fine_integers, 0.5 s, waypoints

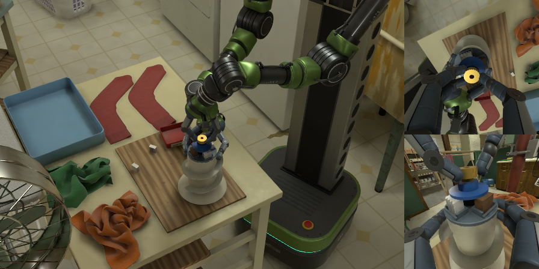R 620 -67 158, 90 41 -17, 42 -91 0, 81, tips 0 -50 145, 12 48 146, -12 49 146. L 625 -65 230, 0 0 -100, 66 -75 0, 19, tips 0 20 144, 12 -17 147, -12 -15 146. Base. Camera 1493 619 1309, -56 -44 -70, -62 79 0
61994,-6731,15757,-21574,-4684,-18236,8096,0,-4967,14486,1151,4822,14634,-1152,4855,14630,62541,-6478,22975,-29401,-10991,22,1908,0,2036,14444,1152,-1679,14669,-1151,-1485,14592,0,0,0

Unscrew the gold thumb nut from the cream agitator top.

61876,-6702,15390,-21672,-4699,-18116,6612,0,-1879,14086,1152,2414,14428,-1152,2348,14423,62636,-6523,22888,-30724,6337,3,2202,0,2296,14580,1151,-1439,14710,-1152,-1360,14694,-6,-10,5
